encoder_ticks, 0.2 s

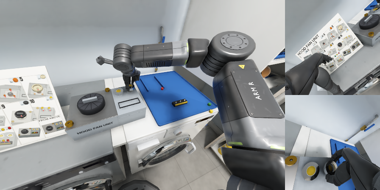R joints 124 26 -109 96 76 -85 98, 569 -122 122, 0 0 -100, 87 -49 0, 43, tips 15 16 124, 23 74 126, 6 76 125, -10 43 56, -22 42 51. L joints 127 100 -78 124 97 -92 20, 332 422 204, 0 0 -100, -100 9 0, 96, tips 15 12 123, 21 -106 124, 4 -106 125, -13 -107 122, -28 -104 102. Torso joints 204. Base. Head -20 35. Camera 141 -28 446, 69 -28 -67, -34 -94 5
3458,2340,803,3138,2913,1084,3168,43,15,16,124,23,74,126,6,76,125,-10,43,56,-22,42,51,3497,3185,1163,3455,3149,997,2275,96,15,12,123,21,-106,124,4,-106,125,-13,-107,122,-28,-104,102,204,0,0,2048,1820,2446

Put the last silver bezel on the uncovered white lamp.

3453,2341,800,3143,2907,1086,3174,29,15,26,123,24,70,125,6,72,124,-10,43,56,-21,41,51,3497,3185,1163,3455,3149,997,2275,96,15,12,123,21,-106,124,4,-106,125,-13,-107,122,-28,-104,102,204,0,0,2048,1820,2446
